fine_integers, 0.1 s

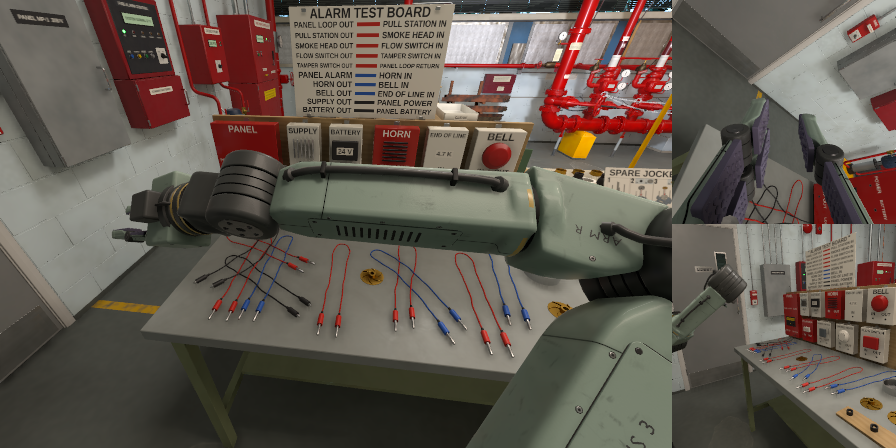R 506 387 359, 19 91 -36, 64 17 75, 24. Base. Camera 242 22 570, 82 20 -53, 24 -97 0
50606,38697,35919,-9821,-22003,-16050,2398,0,0,0

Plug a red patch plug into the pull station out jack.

50297,34090,29419,-11700,-23432,-12108,2400,1,-1,0
